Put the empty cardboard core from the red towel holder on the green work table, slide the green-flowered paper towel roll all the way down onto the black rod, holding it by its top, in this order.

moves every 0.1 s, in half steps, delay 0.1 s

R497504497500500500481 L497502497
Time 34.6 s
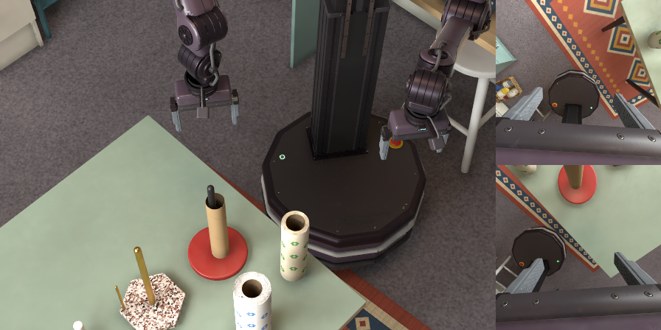C557 R467858513500600500401500487110e446737561 L576866497500600500401500487110e611844572

R498506492496500499500
R500510485485500498500
R500516477476500496500
R500518471467500495500
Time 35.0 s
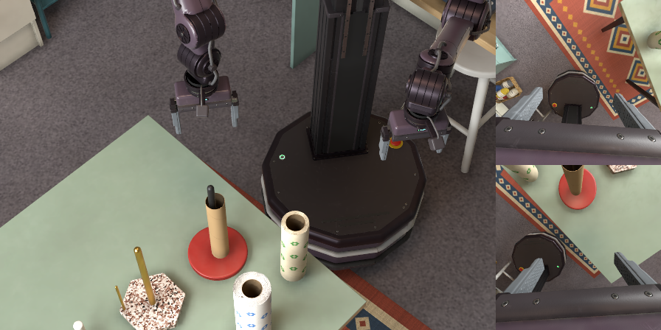C557 R467859510501599490401500487099e445738565 L575866497500600500401500487110e611844572

R501520466463500494500
R502520464461500494500
R500520465462500496500
R500518465462500496500
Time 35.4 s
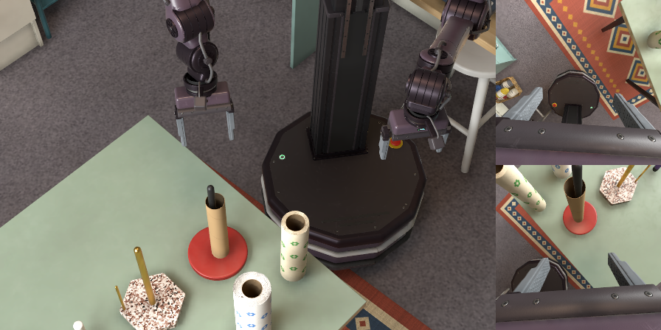C557 R467863503505592462401500487091e442741570 L575866497500600500401500487110e611844572

R501516466461500494500
R501516466461500494500
R500516469463500494500
R500516469463500494500
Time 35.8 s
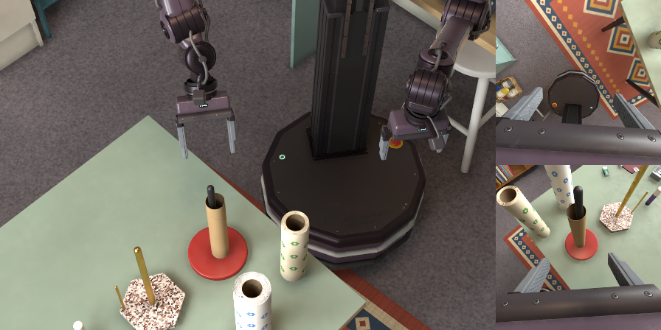C557 R468866497509577437401500487091e438748571 L575866497500600500401500487110e611844572

R499516467461500494500
R500516469462500496500
R500516471462500496500
R500514469461500494500
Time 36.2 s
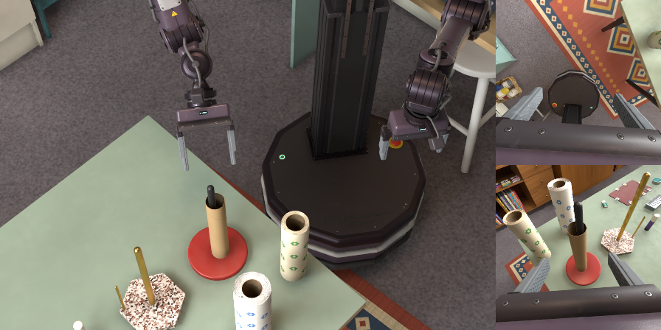C557 R469869490511553416401500487091e435764571 L575866497500600500401500487110e611844572

R498514471461500494500
R499512473463500496500
R500510477470500496500
R500508484478502496500
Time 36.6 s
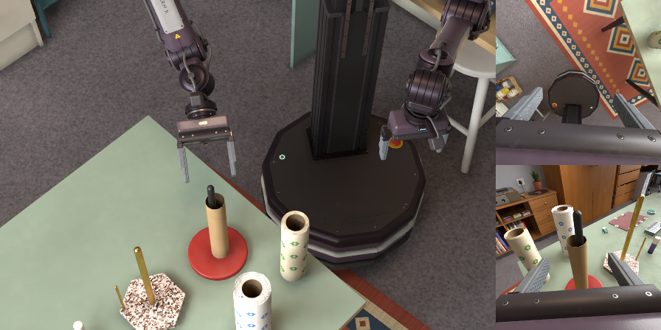C557 R469871485513530405401500487091e435783571 L575866497500600500401500487110e611844572

R499508490487502497500
hold
hold
R498502499500500500500
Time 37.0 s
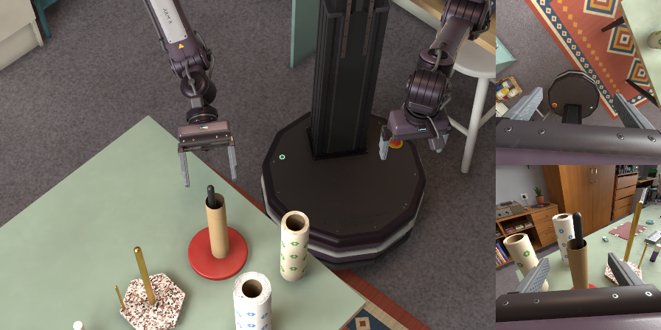C557 R469871484512526404401500487091e436788571 L575866497500600500401500487110e611844572

hold
R500506492
R501512473
R503520453
R506524440
R507526436
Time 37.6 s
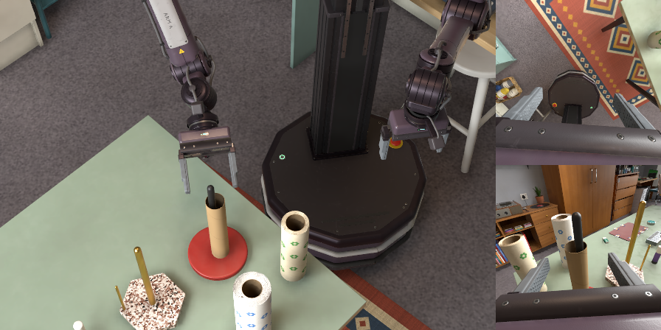C557 R470874477512526404401500487091e437794570 L575866497500600500401500487110e611844572

R505524443
R503520453500500500460
R502516464500500500460
R503514472502500499460
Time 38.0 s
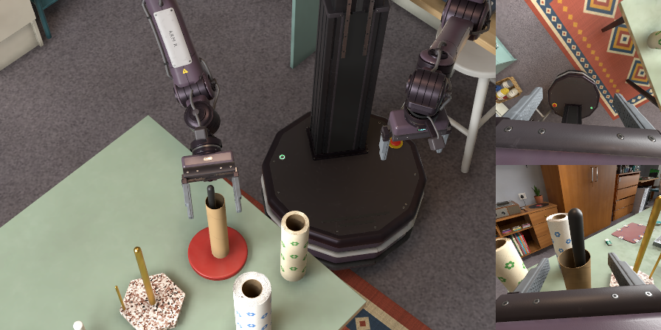C557 R471878466512525404401500487091e440801568 L575866497500600500401500487110e611844572

hold
R498504494500500500460
R498504499500500500471
hold
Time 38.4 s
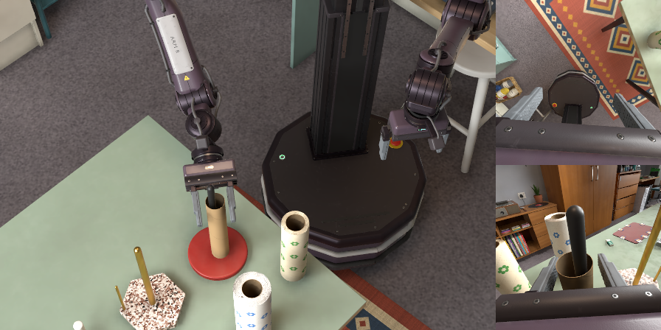C557 R471879464512526404401500487051e441802568 L575866497500600500401500487110e611844572

hold
hold
hold
hold
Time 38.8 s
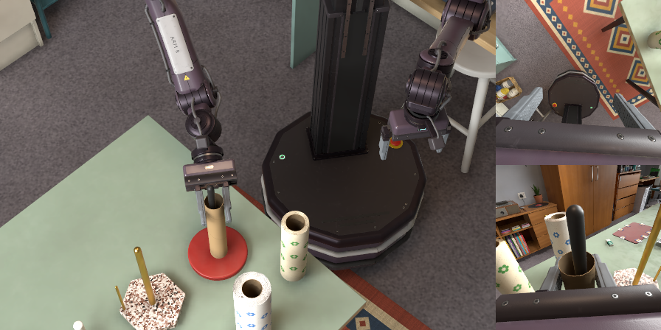C557 R471879464512526404401500487041e441802568 L575866497500600500401500487110e611844572

hold
hold
R496506495
hold
hold
R497506497
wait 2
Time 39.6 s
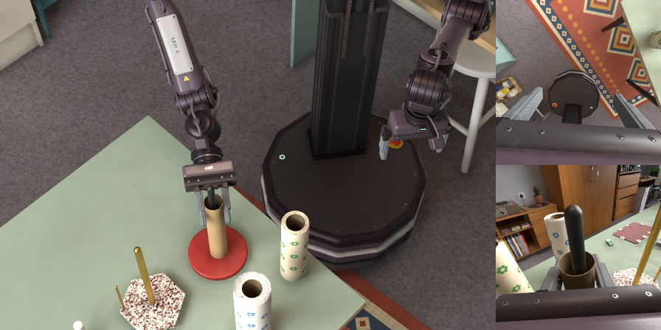C557 R471879463513526404401500487041e441802568 L575866497500600500401500487110e611844572

R497486497
R495460497
R493434496
R493418498
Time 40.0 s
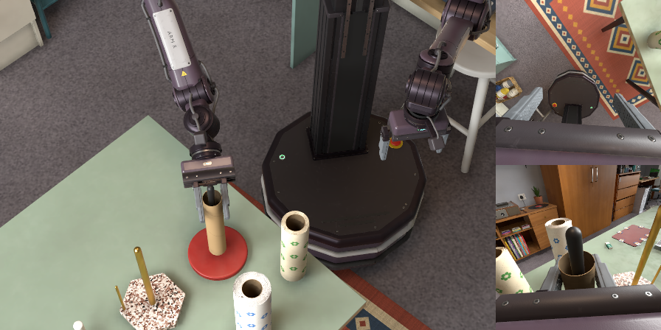C557 R470871463512526404401500487041e438795568 L575866497500600500401500487110e611844572

R495404497
R497400497
R496400495
R498398494
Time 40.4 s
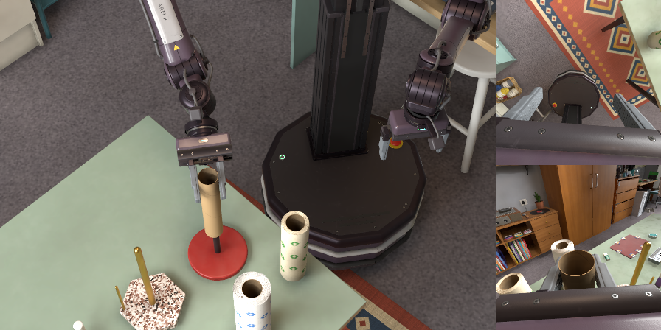C557 R470848463512526404401500487041e434774570 L575866497500600500401500487110e611844572

R499400496
R499400496
R497400497
R497400497
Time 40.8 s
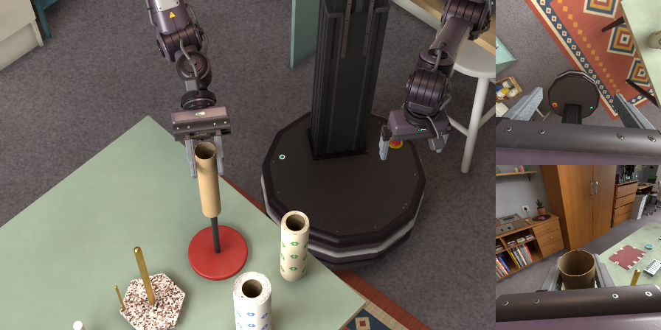C557 R470825463512526404401500487041e437753574 L575866497500600500401500487110e611844572

R497398497
R494404502
R476422519
R455450540500498500500
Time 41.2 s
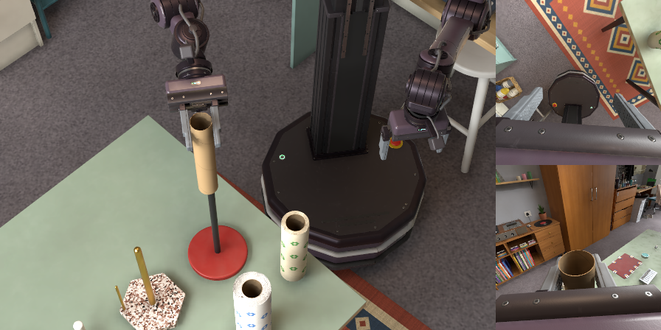C557 R468804465512526404401500487041e444735583 L576866497500600500401500487110e611844572

R442496554
R436536560
R438564553
R446578544
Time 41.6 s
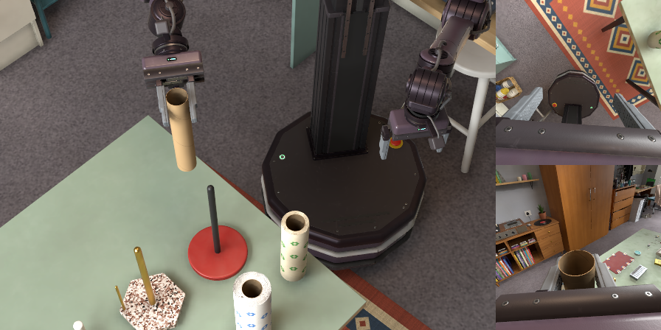C557 R455809479513526404401500487041e446732588 L575866497500600500401500487110e611844572

R458588537501500502500
R467596530
R477602521
R483606513
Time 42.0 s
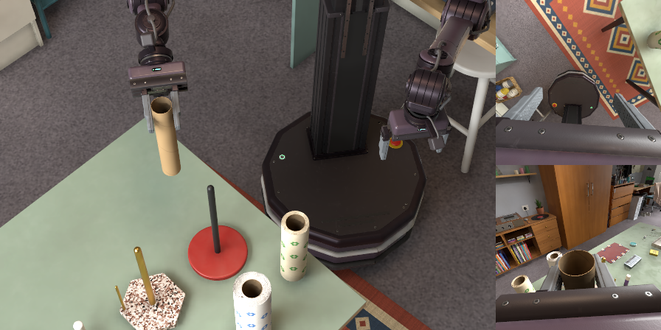C557 R448829486513526404401499486041e439745583 L575866497500600500401500487110e611844572

R488608508
R492608502
R496608499
R498606499
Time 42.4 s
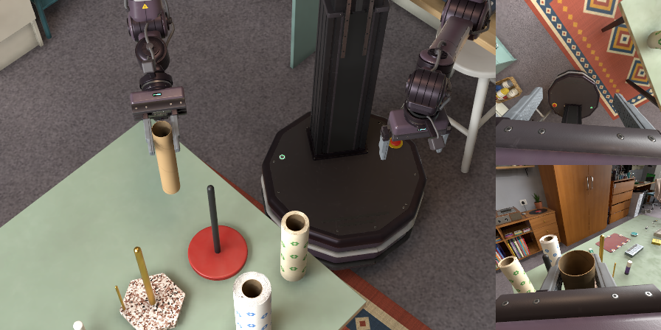C557 R446852487513526404401499486041e434765576 L575866497500600500401500487110e611844572

R499602498
R499596498
R498574499
R498550499
